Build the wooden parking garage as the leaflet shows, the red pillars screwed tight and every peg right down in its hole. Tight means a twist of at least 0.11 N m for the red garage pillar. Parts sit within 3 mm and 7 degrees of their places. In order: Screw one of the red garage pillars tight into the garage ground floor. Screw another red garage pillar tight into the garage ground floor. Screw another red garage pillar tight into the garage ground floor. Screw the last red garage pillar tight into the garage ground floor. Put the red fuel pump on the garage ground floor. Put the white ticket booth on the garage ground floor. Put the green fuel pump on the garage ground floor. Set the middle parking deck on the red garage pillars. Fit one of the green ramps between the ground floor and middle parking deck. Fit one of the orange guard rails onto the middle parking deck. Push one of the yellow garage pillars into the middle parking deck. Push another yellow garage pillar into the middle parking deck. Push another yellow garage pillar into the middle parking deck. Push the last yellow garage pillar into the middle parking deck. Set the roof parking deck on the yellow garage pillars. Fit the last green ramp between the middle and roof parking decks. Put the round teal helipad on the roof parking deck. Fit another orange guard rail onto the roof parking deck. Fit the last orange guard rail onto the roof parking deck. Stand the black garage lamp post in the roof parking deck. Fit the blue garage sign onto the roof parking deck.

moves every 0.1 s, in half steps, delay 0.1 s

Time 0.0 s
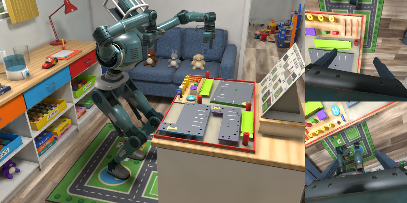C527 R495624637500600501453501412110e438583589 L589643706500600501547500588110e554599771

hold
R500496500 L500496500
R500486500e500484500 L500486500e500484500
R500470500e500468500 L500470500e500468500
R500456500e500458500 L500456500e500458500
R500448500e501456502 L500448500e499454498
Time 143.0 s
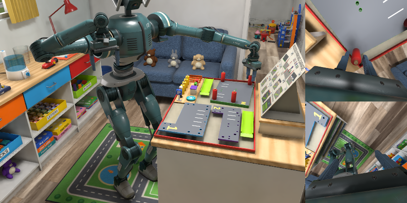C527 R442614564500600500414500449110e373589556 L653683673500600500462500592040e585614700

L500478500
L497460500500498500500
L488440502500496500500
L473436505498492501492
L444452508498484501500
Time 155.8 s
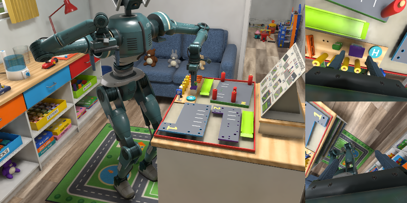C527 R442614564500600500414500449110e373589556 L558677650500600501468501405065e579612722

L502544499e501506492
L502538499e499512496
L500530500
L500516500
hold
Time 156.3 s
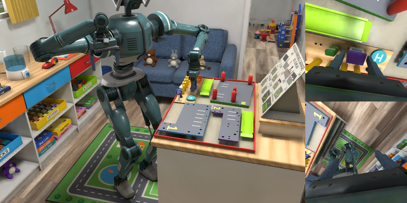C527 R442614564500600500414500449110e373589556 L559687650500600500468500405065e579614721

hold
L500500500500500500460
L500500500500500500460
L500500500500500500460
L500500500500500500460
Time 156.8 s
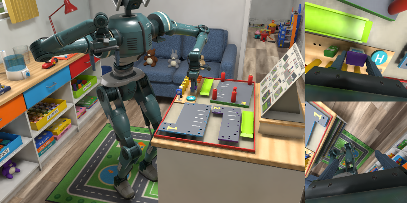C527 R442614564500600500414500449110e373589556 L559687650500600499468500405054e579615720

L500500500500500500490
L500500500500500500490
L500500500500500500490
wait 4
L500482500
L502464499
L504442499500508500500
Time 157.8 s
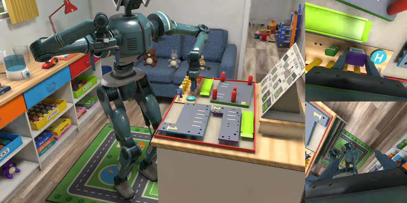C527 R442614564500600500414500449110e373589556 L559685650500600499468499405051e579614721

L507430502500518500500
L518440503500538500500
L529464504502558499500
L535486505502570499500
L535498505500572500500
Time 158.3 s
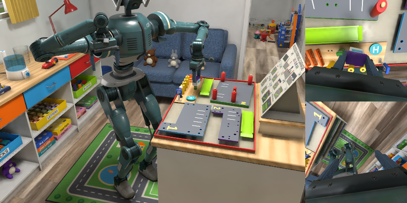C527 R442614564500600500414500449110e373589556 L563672651500600500439500421051e579608723

L537502503500572500500
L537504503500572500500
L537506503499572498500
L535506505499574498500
L534504506502574499500
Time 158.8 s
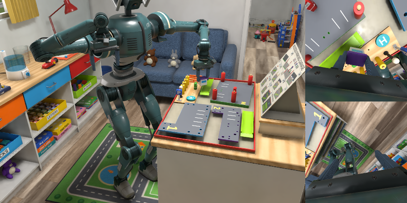C527 R442614564500600500414500449110e373589556 L573673652500600499403500475051e578607726

L535504505502572499500
L537504503499572498500
L537504503499574498500
L535504505500574500500
L535504505502574499500
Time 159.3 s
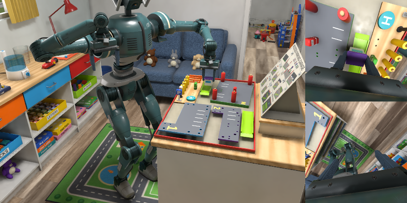C527 R442614564500600500414500449110e373589556 L583674653500600500411500546051e578606727

L535504505502574499500e503492497
L535504505500574500500
L537504503499572498500
L535504505499572498500
L535504505500574500500
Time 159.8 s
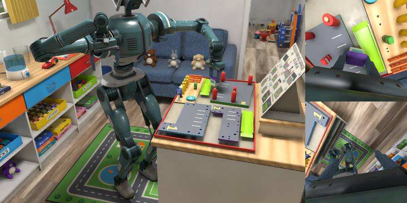C527 R442614564500600500414500449110e373589556 L592675654500600500453500588051e578605726

L535504505502574499500
L535506505502572499500
L535506505499572498500
L531504503500564500500
L527506504502554499500
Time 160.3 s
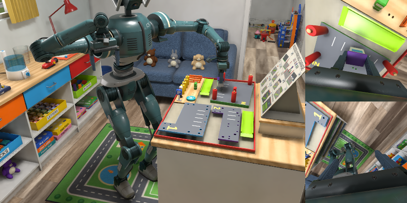C527 R442614564500600500414500449110e373589556 L601676655500600500517500598051e579605725

L517516502502534499500
L507526502499518498500
L503520500
hold
hold
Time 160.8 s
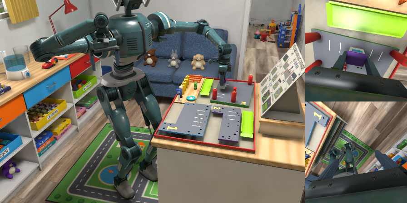C527 R442614564500600500414500449110e373589556 L604680656500600500539500592051e579607724

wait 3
L497502503501500502500
L494508505
L495512504
L498514501
L500516500
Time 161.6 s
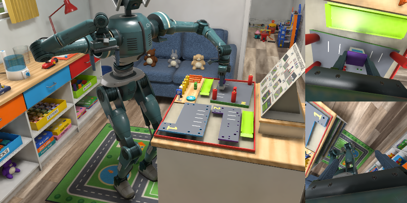C527 R442614564500600500414500449110e373589556 L603682656500600500539500592051e579607724

L500518500
L500512500
L501508502
L501506502
hold
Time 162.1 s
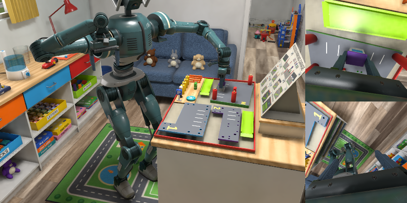C527 R442614564500600500414500449110e373589556 L603685656500600500538500592051e579608723

hold
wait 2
L500502500500500500514
L501500502
L501486502
L498466501
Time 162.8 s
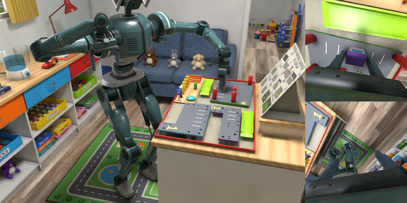C527 R442614564500600500414500449110e373589556 L603685656499600501538499592065e579608723

L491448502498492501500
L481444505498478501466
L466460510500458500500
L452478511500442500500
L443494516501434502500
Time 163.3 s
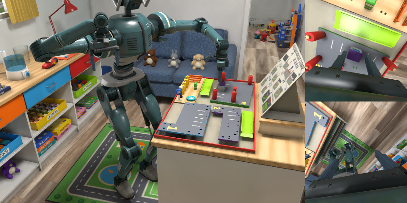C527 R442614564500600500414500449110e373589556 L598674658500600500518500598052e577604728

L440500519500428500500
L439502517500426500500
L439500517498426501500
L439500517500428503500
L440502519501428502500
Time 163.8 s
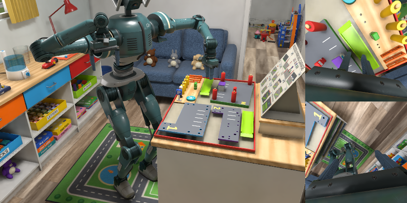C527 R442614564500600500414500449110e373589556 L582673662500600499454501589031e574601734

L439502517500426500500
L440502516498426501500
L448500515498434501500
L456502513501446502500
L470510507501462502500
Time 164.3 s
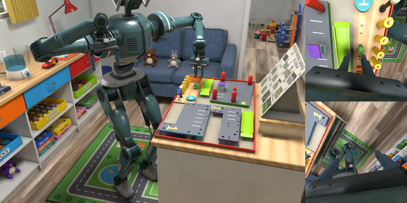C527 R442614564500600500414500449110e373589556 L567673667500600499411501545031e570598739

L483518504500480500500
L493514504500492500500
L498504501
hold
hold
hold
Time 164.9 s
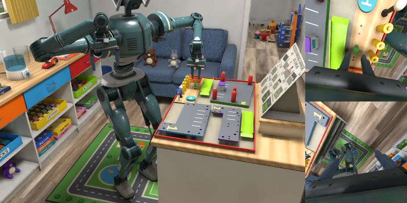C527 R442614564500600500414500449110e373589556 L564676668500600500405500532031e570598739

L499516498
L500532497
L500546497
L500552497
L499548498
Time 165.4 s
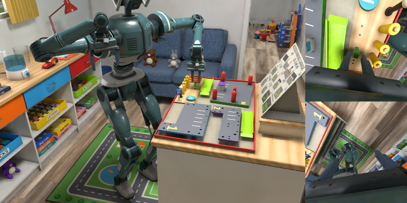C527 R442614564500600500414500449110e373589556 L564683667500600500405500532031e572601737

L500534500
L500518500
L500506500
hold
L500500500500500500469
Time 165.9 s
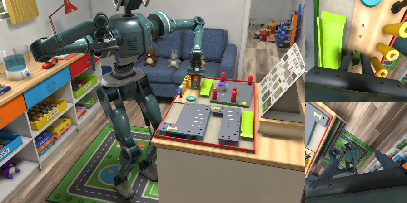C527 R442614564500600500414500449110e373589556 L564689667500600500405500532031e573604735

hold
hold
hold
hold
hold
L500482500
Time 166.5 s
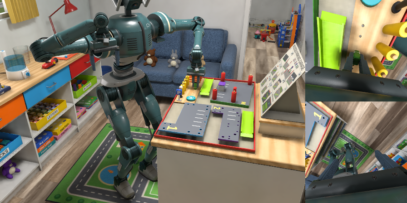C527 R442614564500600500414500449110e373589556 L564689667500600500405500532017e573604735

L500464500500498500500
L506440501500492500500
L514428498500480500500
L527438495500460500500
L543458492500442500500
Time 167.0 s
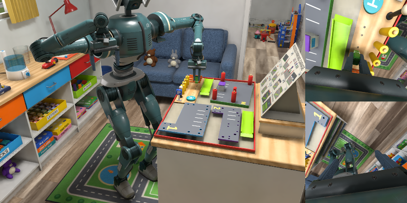C527 R442614564500600500414500449110e373589556 L566676667501600500402501522017e571599738

L550478492500430503500
L552490490498426501500
L552496490500426500500
L552496490500426500500
L554498489500428500500
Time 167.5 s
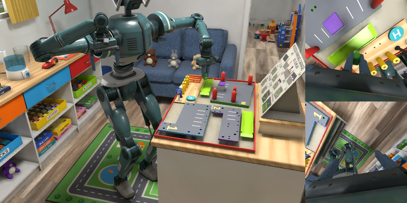C527 R442614564500600500414500449110e373589556 L579672664500600500409500458017e572599737

L554498489500428500500
L552496490500426500500
L552496490500426500500e513504484
L552496490500426500500
L554496489500426500500
